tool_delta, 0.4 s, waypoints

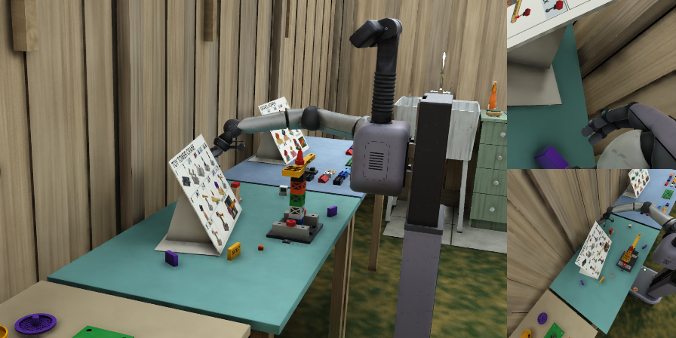R -142 564 2063, 0 100 0, -90 0 -44, 35, tips 13 15 104, 20 63 106, 5 63 105, -9 34 56. Base. Camera 651, 1 25 97, 100 -4 0

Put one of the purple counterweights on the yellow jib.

R495501530501499497501t500500500i500499500m500499500r500500500 B500500500
